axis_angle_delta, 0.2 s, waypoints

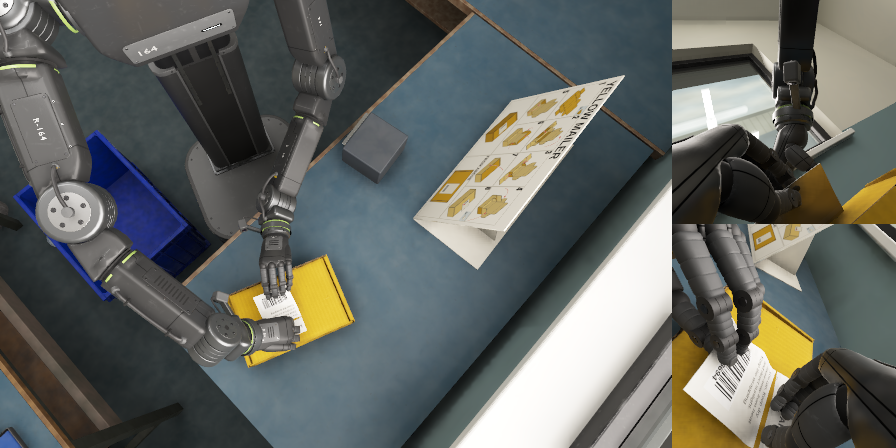R 627 -60 91, 1 -5 -100, 25 97 -4, 13, tips 13 26 105, 18 51 105, 3 52 105, -11 53 102, -23 55 92. L 556 -46 117, 85 -33 -41, -38 15 -91, 0, tips 13 -36 104, 18 -45 105, 3 -43 105, -11 -39 101, -23 -41 92. Base. Camera 704 27 1045, -24 11 -96, 41 91 1

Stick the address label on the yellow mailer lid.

right position: -0.1 -0.1 -0.3; rotation: -0.97 0.15 0.21 0.3; gripper: 1.6; thumb: 0.0 0.0 0.0; index: -0.1 0.3 0.1; middle: 0.0 0.2 0.1; little: 0.0 0.0 0.0
left position: 0.0 0.0 0.1; rotation: 0.92 0.37 -0.14 0.1; thumb: 0.0 0.1 0.0; index: 0.0 -0.1 0.0; middle: 0.0 -0.1 0.0; ring: 0.0 0.1 0.0; little: 0.0 -0.1 0.0
